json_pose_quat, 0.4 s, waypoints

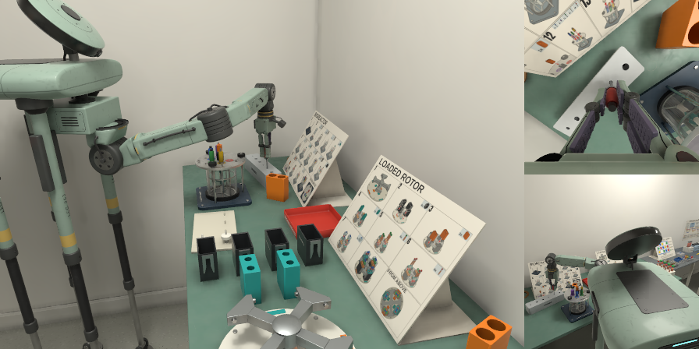R 681 377 131, 1 0 -100, -32 -95 -1, 16. Base. Camera 909 -1120 624, -15 92 -36, 99 15 -3
{"arm": {"position": [0.681, 0.377, 0.131], "rotation": [0.003, -0.987, 0.163, -0.003], "gripper": 0.016}, "base": [0.000, 0.000, 0.000]}

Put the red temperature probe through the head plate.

{"arm": {"position": [0.674, 0.366, 0.230], "rotation": [0.001, -0.991, 0.137, -0.002], "gripper": 0.009}}
